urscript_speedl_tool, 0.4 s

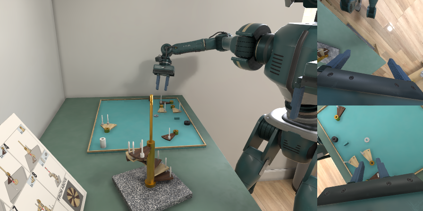R 24 384 1221, -12 88 -46, -97 0 26, 35. L 352 212 453, 0 100 0, 62 0 -78, 110. Base. Camera 504, 1 37 93, 100 -2 0

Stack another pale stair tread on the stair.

speedl(in_tool([-0.099, 0.004, -0.029, 0.05, 0.07, -0.11]), a=5) # right
rq_move(174) # right
speedl(in_tool([0.000, 0.000, 0.000, 0.00, 0.00, 0.00]), a=5) # left
rq_move(0) # left
set_base([0.000, 0.000, 0.000])
